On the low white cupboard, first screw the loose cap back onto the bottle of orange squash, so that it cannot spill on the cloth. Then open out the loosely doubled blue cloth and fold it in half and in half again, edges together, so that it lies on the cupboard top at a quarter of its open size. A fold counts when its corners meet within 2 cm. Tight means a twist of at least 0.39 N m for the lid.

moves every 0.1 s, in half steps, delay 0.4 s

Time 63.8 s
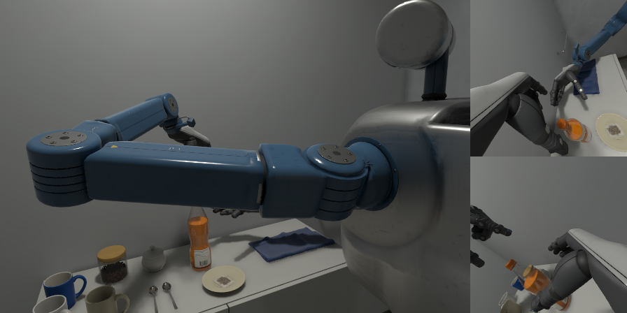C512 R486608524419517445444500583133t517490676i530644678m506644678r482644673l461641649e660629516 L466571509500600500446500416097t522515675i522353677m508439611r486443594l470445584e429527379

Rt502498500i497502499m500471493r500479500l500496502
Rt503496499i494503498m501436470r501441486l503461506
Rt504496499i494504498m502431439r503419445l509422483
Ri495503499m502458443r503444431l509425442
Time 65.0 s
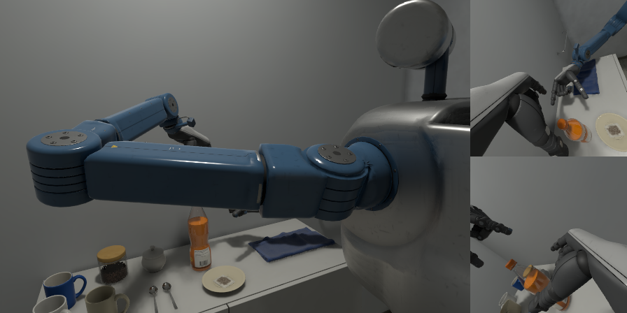C512 R486608524419517445444500583100t521484675i521648676m509562607r486557595l470554590e660629516 L466571509500600500446500416100t521516675i521352676m509438605r486443594l470445584e429527379

R560486517510504482500t500509500i500491500 L536496520502450499500t500490500i500510500
R572484522511506479500t500510500i500490500 L540496523500442500500t500490500i500509500
R577486523513506478500t500510500i500490500 L541496524501438502500t500490500i500510500e504470533
R580486524514506477500t500510500i500490500 L542496526501438502500t500489500i500510500e506464548
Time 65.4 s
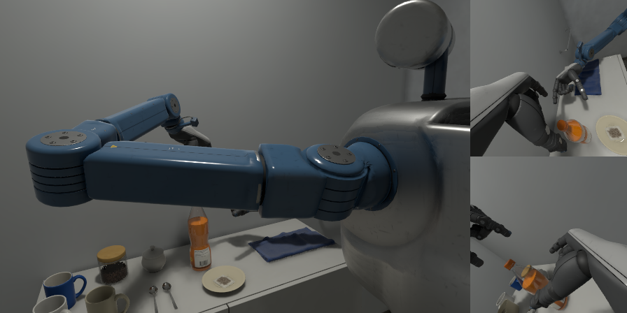C512 R490608525418521447445501584081t522496677i521635678m509562605r486557594l469555585e663629516 L468571510500600500455500411079t521502677i522366678m509438605r486443594l470445584e429527379

R579484527515506475500t500510500i500490500 L543498525501438502500t500489500i500510500e508460559
R581486525514506473500t500509500i500489500 L543498525501436502500t500490500i500510500
R581486525514506473500t500509500i500489500e553442538 L543498525501436502500t500490500i500511500
R581488525514504473500t500509500i500489500e552440536 L544496527501436502500t500491500i500511500
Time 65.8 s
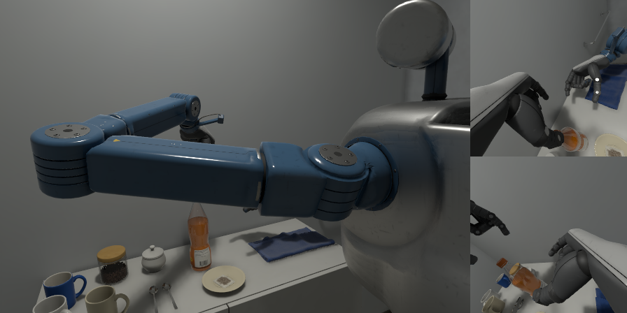C512 R504606531420537453450501587062t522508677i521622678m509562605r486557594l469555585e674624520 L475571515501600500495500400060t521489677i522379678m509438605r486443594l470445584e430522384

R582492527514504473500t500509500i500490500e550440533 L543496528498436501500t500491500i500511500
R579500529517502473500t500510500i500495500e550444528 L543500528498434501500t500491500i499505500
R575506531519496474500t500510500i500495500 L542502526498434501500t500497500i499504500
R566512532524482478500t500505499i500491499m500500499r500500499l501501499 L542512526499436503500t500496500i500502500
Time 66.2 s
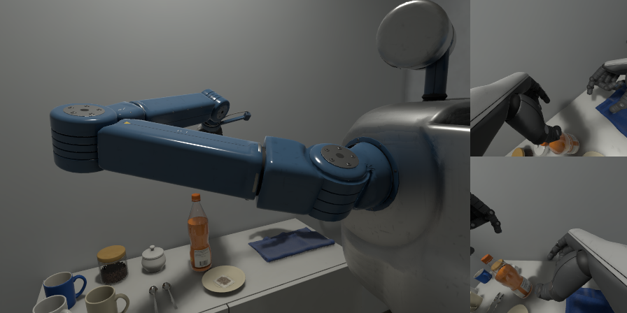C512 R521605537426555463456501590043t522520677i521608678m509562605r486557594l469555585e685614527 L483571521501600500539500408039t521476677i522393678m509438605r486443594l470445584e433513400

R558514530528468481500t500500499i500499500m499500500r500501500 L544524527498440504500t501497499i501505499r500500499
R554520530530462484500t500502500i500501500m500500501r500500501l501500500 L544552527497450502500t501500500i500501500r500500499e556492618
R551526530530460484500m500500501r500500501 L543578528497462502500t500499500i500501500r500500499e550512608
R549528531530460484500 L539596525498468501500t500494499i500506499m500500498r500500498l500500499e543532598
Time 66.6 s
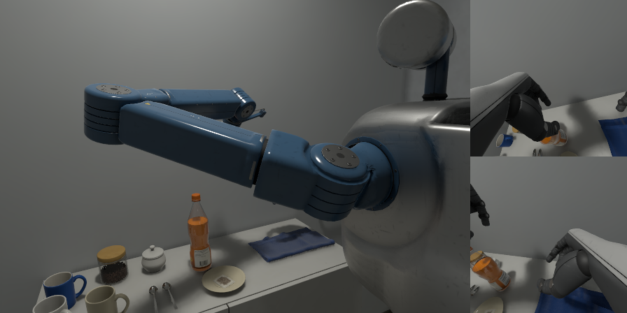C512 R537606544437572471456497590027t522532677i522599678m509562605r486557594l469555585e697603531 L491571526501600501577500436027t521468677i521400678m509438605r486443594l470445584e440505422

R547530530530460484500 L537602522498470501500t499500500i499500500m500500499r500500499e543542593
R545532528528460485500 L537604522500472500500t499501500m500500501r500500501l500500501e541550587
R545532528528460485500 L535602523500472500500t500503501e545556585
R544534527531460486500 L535600523500470500500e547560581
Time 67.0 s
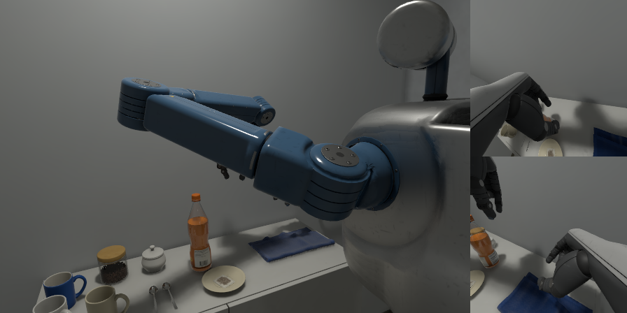C512 R548612551454584473433486573024t522535677i522598678m509562606r486557594l470555585e707592533 L499583533500600501593500464024t522466677i522402678m509438605r486443593l470445584e450506443

R543538525530460484500 L534600521500470500500e549566576
R537544526526468482500 L536600520500472500500e546570568
R532554525521478478500 L534602521502472499500e548576564
R521562520516488476500 L532598522502472499500e549570557
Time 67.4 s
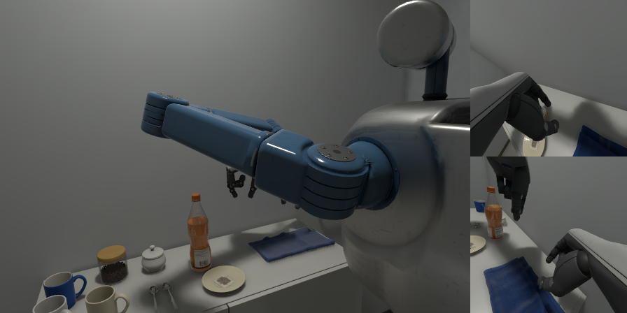C512 R558620558470594481414482547024t522535677i522598678m509562606r486557594l470555585e712584534 L506605538500600500599500485024t521465677i521402678m509439605r486443594l469445585e458516460

R513560518513496476500 L530592519502474499500
R507548512511500479500 L525572515502478499500
R504536507507500484500 L518554510502484499500
R504520502504500491500 L509528504
